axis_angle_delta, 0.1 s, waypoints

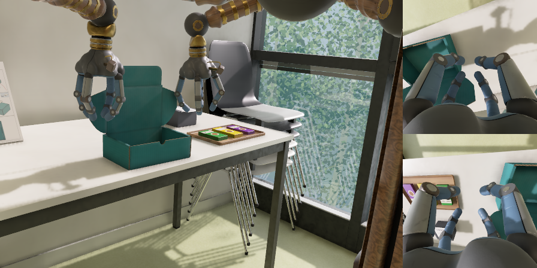R 721 -250 893, -1 -14 -99, 75 66 -10, 69, tips 0 -44 179, 44 1 180, 1 45 180, -43 0 179. L 742 145 904, 0 4 -100, -47 88 3, 39, tips 0 29 179, 30 0 179, 0 -30 179, -30 0 179. Base. Camera -200 715 1128, 66 -71 -24, -72 -69 6

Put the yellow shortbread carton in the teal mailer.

right position: -0.6 -6.3 0.6; rotation: 0.52 -0.02 -0.85 0.7; gripper: 8.6; thumb: 0.0 -1.1 0.0; index: 1.1 -0.1 0.0; middle: -0.1 1.0 0.0; ring: -1.1 0.0 0.0
left position: -0.1 1.5 1.4; rotation: -0.40 0.04 -0.92 8.7; gripper: 3.1; thumb: 0.0 -0.1 0.0; index: -0.3 0.0 0.0; middle: 0.0 0.3 0.0; ring: 0.2 0.0 0.0
base: 0.0 0.0 0.0
